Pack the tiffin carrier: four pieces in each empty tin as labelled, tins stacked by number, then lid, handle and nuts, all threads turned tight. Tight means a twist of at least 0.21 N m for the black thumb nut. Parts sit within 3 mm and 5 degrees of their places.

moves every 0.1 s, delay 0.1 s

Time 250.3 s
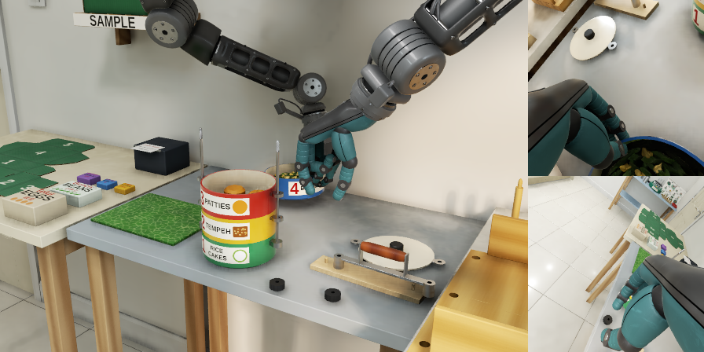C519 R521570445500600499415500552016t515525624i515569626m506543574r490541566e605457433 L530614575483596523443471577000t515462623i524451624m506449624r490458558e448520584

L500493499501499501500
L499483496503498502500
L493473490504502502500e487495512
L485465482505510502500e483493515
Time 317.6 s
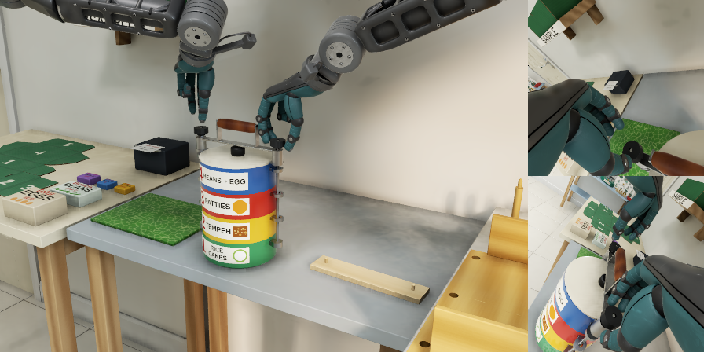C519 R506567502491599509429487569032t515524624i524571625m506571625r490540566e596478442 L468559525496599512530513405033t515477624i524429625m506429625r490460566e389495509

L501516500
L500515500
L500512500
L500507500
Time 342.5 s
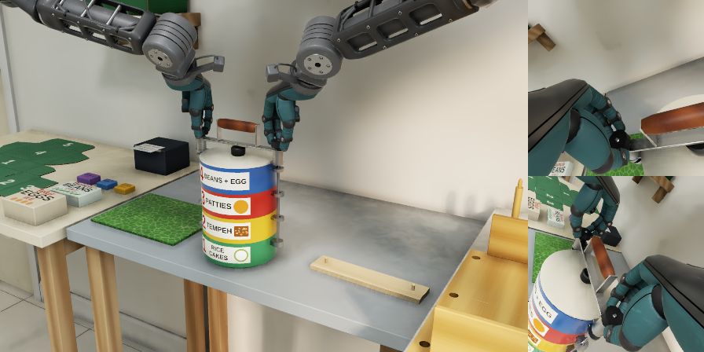C519 R506568502497599511482488598019t513530624i524564625m506564624r490541557e575482424 L468568525504599511469512406020t515470624i524435625m506435625r490459559e376493535

R498500501500562499500t506522493i498491498m499490497r500501499e422522480 L499500501500561499500t501486496i499507498m500507497
R498500502500563499500t506519494i498492498m499491497r500501499 L499500501500561499500t501488497m500507498
R498500502500561499500t506516495i498493498m500492497 L499500501500560499500i499506499m500506498r499499499
R498500502500553499500t505514497i499495499m500494498 L500500501499551500500t500488497e501479555
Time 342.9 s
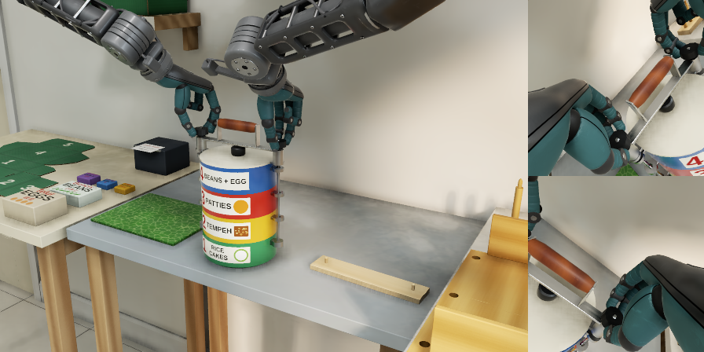C519 R505568503506599510555488583020t514529624i524564625m506563625r490543556e551489419 L468568525511599506412513454020t515470624i524434625m506435625r490458556e370485557

R499500502500543500500t504512497i499495499m500495498 L500500501499542500500t500487496i499507498m500507497r500499500
R499500501500537500500t504511497i499495498m500495498 L501500500499536499500t500489497i499507498m500506498r500499500
R499500501500529500500t504510497i499496498m500496498e463505514 L500500500499529499500t500490497i499505498
R499501501499516500500t503509498i499496499 L500500500499515500500
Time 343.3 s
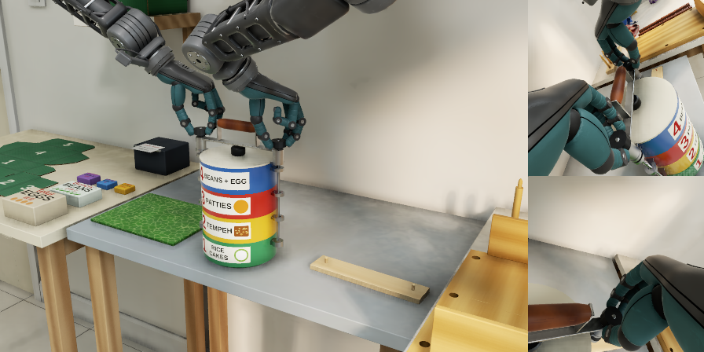C519 R505568503512599504594488532021t515529624i524565625m506564625r490543556e524492422 L467568525513599498402513517020t515470624i524434625m506435625r490457556e372478576

Rt503512497i499494499m500494498 L501500499500505500500
Rt503518495i499491498m500491497 Lt500488497i499506499
Ri499490497 Lt500485496i499507498m500507497
R500500500500499500500t502510497i499495498m500495498 L500500499499498500500t500492498i499504499m500504498
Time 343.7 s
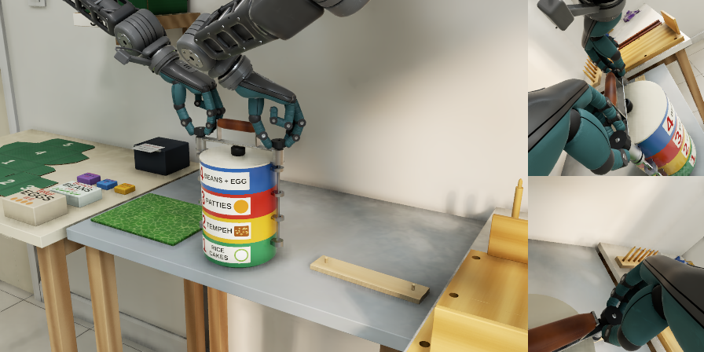C519 R505568503512599502597488519020t516529624i524565625m506564625r490543556e519493424 L468568525513599496406514530021t515471624i524434625m506436625r489457556e375477581

R500500500500496500500t500501500i499500500m500499500 L500500499499496500500t500499500i500500499m500501500
R500499500500488500500t500498500i500502500m500502500 L500499499500488500500t500502500i500498500m500498500
R500497500500475500500t500496500i500504500m500504500 L500497499500476500500t500504500i500496500m500496500e486504471
R500496499500466500500i500504500m500504500 L500495498500466500500
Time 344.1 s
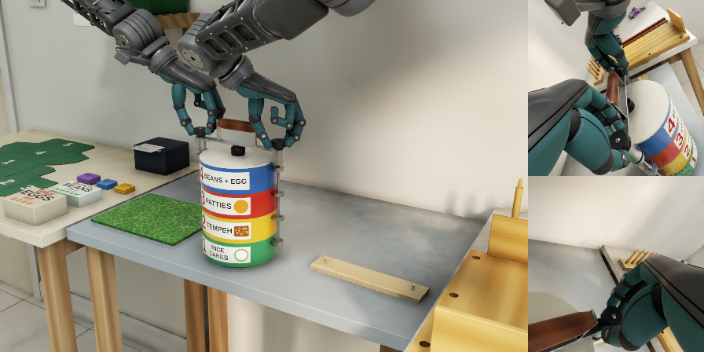C519 R505568503512599502596488526023t515528624i523567625m506565625r490543556e522492423 L468567525513599496404514523023t515473624i524433625m505435625r489457556e373478578

R501495499500459500500i500502500 L501495499501458500500i500499500e490511457
R502495499500451500500t500499500m500502500r500499503 L501495499501449500500i500501500m500498500r500501502e497518448
R503497498500444500500t500499500r500498506 L502496500501443500500t500501500i500501500r500501505e504524438
R503499498500440500500r500498508 L502498500501440500500i500499500m501499500r500501505e512527430
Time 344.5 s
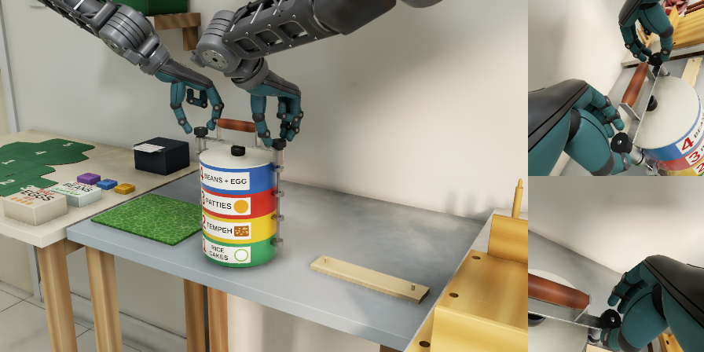C519 R505566503509599509566488574029t516525624i524570625m506569625r490543556e544489419 L467566525512599503406513467029t515475624i524431625m505431625r489457556e369482561

R502500499500440501500 L502500500501439500500r500501505
R503502500500440501500r500499504 L502502500501438500500i500499501r500501505
R503503501500444501500 L501503500501442501500r500501504
R503504502500454501500e548489534 L500503500501453501500e535513446
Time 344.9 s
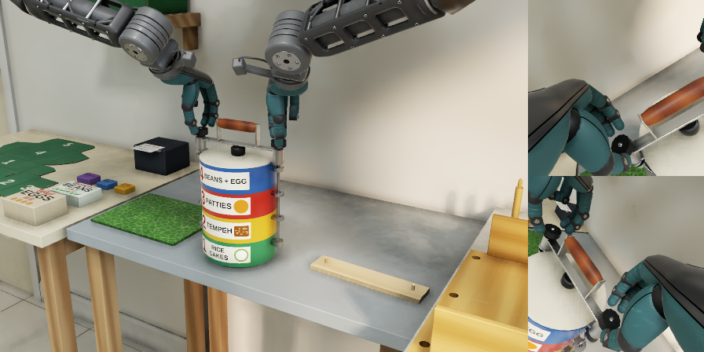C519 R505566502499599512487488599031t515524624i524570625m506570625r490540564e576481424 L468566525506599511463512408031t515476624i524430625m506430625r490459563e376492532

R501504502500463501500r500500501e537494535 L500504501500462501500r500501501
R500505502500467501500e530497535 L500505501500466501500
R501503501500476501500e520498526 L501503500500476501500
L500501500500489501500
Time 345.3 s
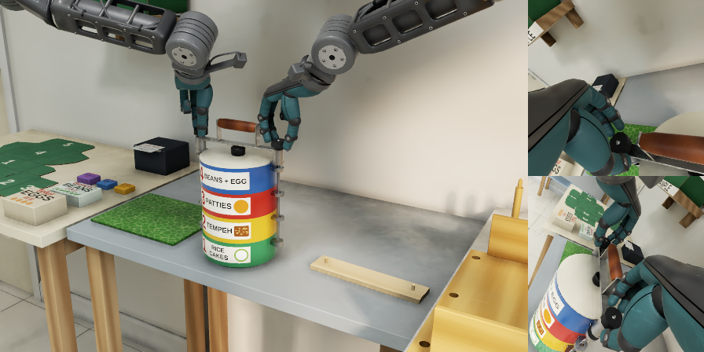C519 R506567503492599509435488575031t515524624i524570625m506570625r490540566e592478438 L468567525498599512522512403031t515476624i524430626m506430625r490460566e389496513

hold
hold
Rt500501500i500498500m500497500 Lt500498500i500504500m500502500
Rt500504500i500495500m500495500 Lt500495500i500506500m500505500
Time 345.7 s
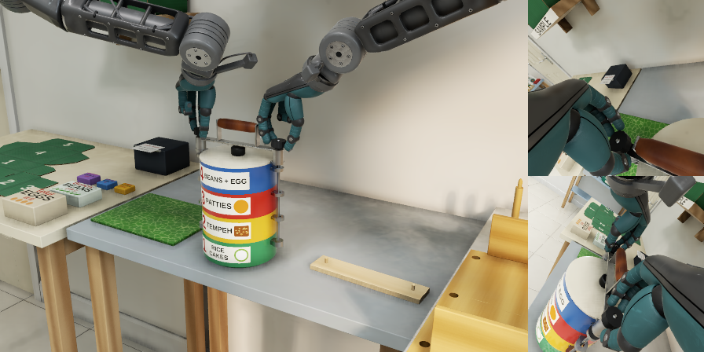C519 R506568503490599509428487569031t515524624i524570625m506570625r490540566e595478441 L468568525496599511531512406031t515476624i524430626m506430625r490460566e392497510

Rm500495500
Rt499504500i500496500m500499500 Lm500502500
Rt500501500i500499500m500498499 Lt502485495i499509497m500506497r500500499
Rt501514496i499493498m500492497r500501498 Lt503473490i498514495m499511495r500500497
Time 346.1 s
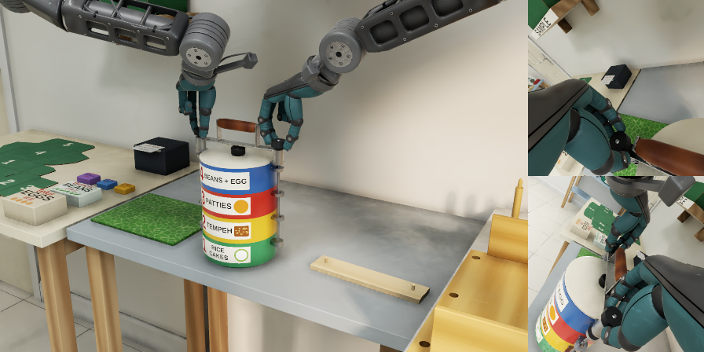C519 R506568503490599509428487569024t515527624i524566626m506566626r490540566e594478441 L468567525496599511531512406023t515473624i524435626m506434625r490460566e392497510

Rt503525491i498487495m500486494r500500497 Lt503473490i498514495m499512495
R500501500500509500500t503527490i498485495m500486494r500500497e492502490 L500500500501509500500i498515495r500500497
R499501500500522500500m499486494r500500497e482503478 L499500500501522500500t503476492i498514496r500500497
R498500500500530500500t502524491r500500497 L497500500500531499500t503478493i497513496m500510497
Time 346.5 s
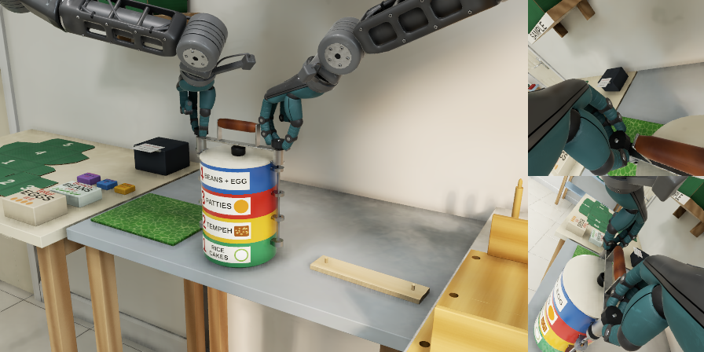C519 R506568503492599509439487578019t515530624i524564625m506564625r490540562e591479437 L468568525498599512517513402019t515470624i525436625m506436624r490460561e389496514

R498500500500535500500t503522492i498488496m500487495r500500497e467507469 L498500500500535499500t502481494i497511496m500508497r500499497
R498500501500544500500t503520493i498489497m500489496r500500497 L498500500500544500500t501484495i498510497m500506498
R498500501501555500500t503518494i498490497m500490496r500501497 L498500501500554500500t499487496i499509497m500505498r500499497
R497500501501561499500t502516495i498492498m500491497e428520473 L498500501500560500500t499489497i499508498m500504498
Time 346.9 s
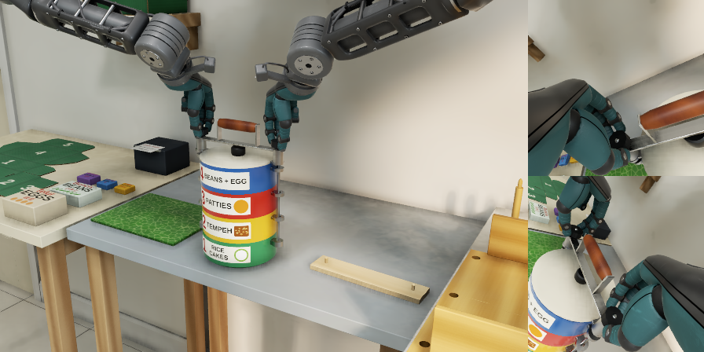C519 R506568503497599511484488598019t515529624i524564625m506564625r490540559e580481427 L468568525504599512466513407020t516470624i524435626m506436625r490459559e379494527

R498500501501562499500t502515496i498493498m500493497r500501498 L498500501500562500500r500499498
R498500502500562500500t502514496r500501498 L499500502500562500500t499488497i498509498e486473574
R498500502500560500500t503513497i499494499m500493498 L499500502499560499500t500486496i498510497m500506498r500499499
R498500502500551499500m500494498r500501499 L499500502499550499500
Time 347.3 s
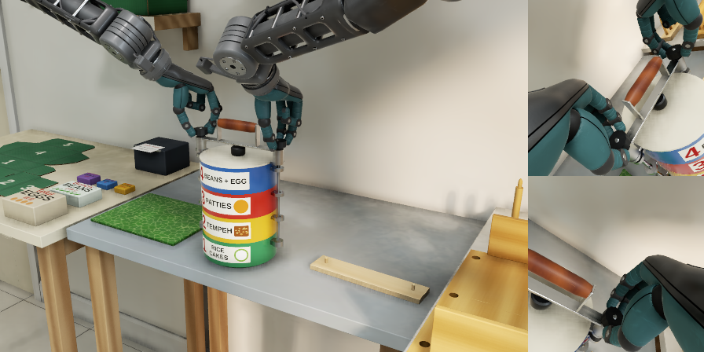C519 R505568503508599509573488567020t515529624i523564625m506564625r490542556e540490419 L468568525513599503404513476020t515471624i524435626m506435625r490458556e369482563

R499500501500541499500t503514496i499494498m500493497 L499500501499540500500t500486496i499511497
R499501501499535500500 L500500501499535500500
R499501501499527500500t502511497i499495498m500494498 L500500501499528500500
R499500501500515500500t502513496i499494498 L500500501499515500500
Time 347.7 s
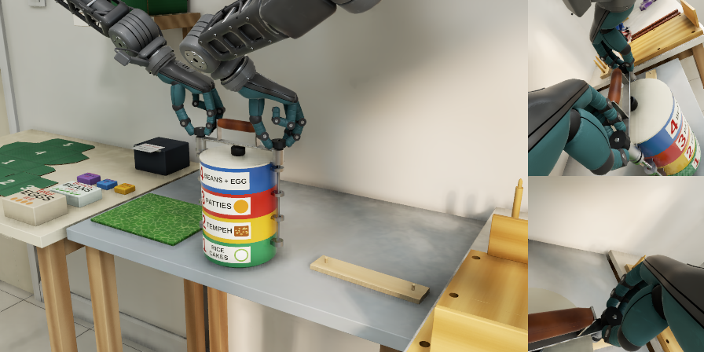C519 R505568503512599503596488526020t515529624i524564625m506564625r490543556e523492422 L467568525513599497404514523020t515470624i524435626m506435625r490457556e372478576

Rt503516495i499492498m500492497
Rt503517495m499491497 Lt500488497i498510497
Rt503517495i498491498
R499500501500498500500t502510498i499495499m500495499e505503501 L500500500500498500500t500494499i499505499m500503499
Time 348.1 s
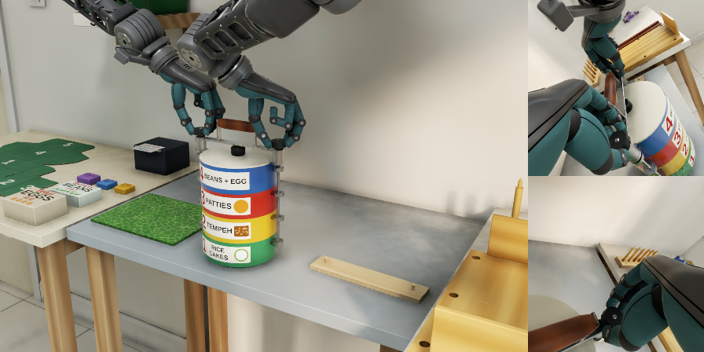C519 R505568503512599502598487518020t515529624i524564625m506564625r490543556e518492424 L467568525513599495406514531020t515470624i524435626m506435625r490457556e374477581

R500500500500495500500t500501500i500499500m501500500 L500500500500495500500t500499500i500501500m500501500
R500499500500487499500t500498500i500502500m501502500 L500499499500487501500t500502500i500498500m500498500
R500498500501473498500t500496500i500504500m500504500 L500497499500473502500t500503500i500496500m500496500e488506471
R500496499501462497500 L501495499500462503500t500503500m500496500
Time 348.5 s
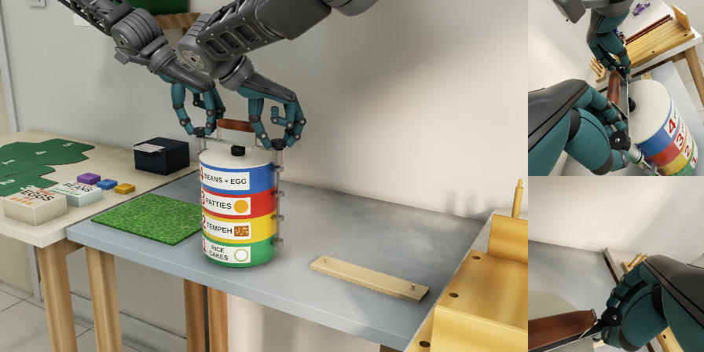C519 R505568503513599504594487531024t515527624i524566626m506566626r490543556e521492423 L467567525512599497403513518024t514472624i524433626m506432625r490457556e372478577

R501495498501453497500 L502494499500453503500
R502495498502447498500i500501500m500502500r500499503 L502495499500445503500i500497500m500500499r500501502e499521444
R503497498502442499500r500498506 L502497498500441502500t501501500i500498499m500501500r500501505e507526437
R504499498501440500500t500499500i500501499r500497506 L503499499500439501500t501502500i500499499r500501505
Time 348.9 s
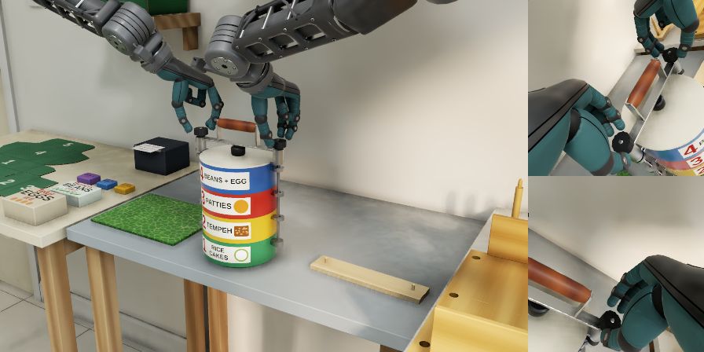C519 R505566503510598514552483584030t515524624i524569626m506569626r490542557e546489418 L467565525507600503413508451030t514475624i524429626m506430625r490458557e369483559

R503501500499440501500r500499506 L502501499501439500500m501500500r500501506
R503502500498440501500i500501500m500500499r500500504 L502502499502439500500t500501500i499501500r500501505
R502503501498447501500r500500503e557484533 L501504499503447500500e535517437
R502503502498459500500r500500502 L501504499503458501500r500500502e533512453
